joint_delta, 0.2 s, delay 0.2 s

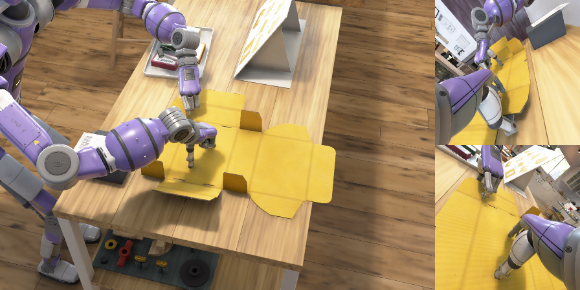R joints 91 27 -64 81 73 -59 -24, 590 -25 16, 6 -2 -100, 40 92 1, 56, tips 13 -3 125, 15 91 127, 6 45 63, -10 43 56. L joints 70 56 -52 102 94 -48 -43, 498 145 4, 8 -19 -98, -37 91 -21, 30, tips 16 -16 107, 16 -78 108, 6 -43 75, -10 -41 66. Torso joints 369. Base. Camera 863 -976 1088, -16 67 -72, 97 24 1

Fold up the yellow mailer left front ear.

R491501498493501507491485t502506501i501498500m500500500r500500500 L552474494549443469616499t500500500m500500500r500500500 B500500500
